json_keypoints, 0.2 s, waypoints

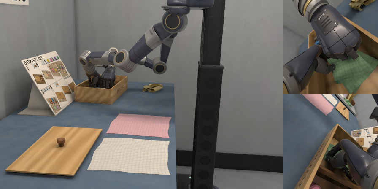R 440 -108 39, 0 0 -100, 8 100 0, 0, tips 15 37 124, 22 51 126, 6 51 126, -13 47 122, -28 49 109. L 530 -114 40, 1 0 -100, 8 100 0, 15, tips 15 -32 124, 21 -62 126, 4 -61 125, -13 -62 122, -27 -64 109. Base. Camera 101 1585 475, 9 -96 -26, -100 -9 2
{"right": {"points": [440.5, -108.1, 159.1, 439.7, -118.2, 39.1, 441.3, -98.3, 39.0], "thumb": [14.9, 36.9, 124.1], "index": [22.5, 50.5, 125.8], "middle": [6.3, 51.5, 125.8], "ring": [-12.7, 47.1, 122.0], "little": [-27.8, 48.6, 109.3]}, "left": {"points": [529.4, -113.9, 159.5, 531.5, -96.4, 39.6, 528.6, -130.9, 39.5], "thumb": [15.2, -32.0, 124.2], "index": [21.1, -62.0, 125.6], "middle": [3.7, -61.3, 125.2], "ring": [-12.5, -62.1, 121.8], "little": [-27.1, -64.1, 109.5]}, "base": [0.0, 0.0, 0.000]}

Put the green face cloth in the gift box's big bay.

{"right": {"points": [440.5, -108.0, 159.0, 439.7, -118.1, 39.0, 441.3, -98.2, 39.0], "thumb": [19.7, 71.2, 106.9], "index": [18.5, 30.5, 115.6], "middle": [4.9, 40.9, 120.3], "ring": [-12.7, 46.9, 121.9], "little": [-27.8, 48.5, 109.3]}, "left": {"points": [529.4, -111.4, 159.8, 531.4, -93.9, 39.9, 528.6, -128.3, 39.8], "thumb": [15.2, -31.6, 124.0], "index": [21.1, -61.8, 126.0], "middle": [3.4, -61.3, 125.1], "ring": [-12.5, -62.1, 121.7], "little": [-27.2, -64.1, 109.5]}, "base": [-0.2, 0.1, 0.000]}
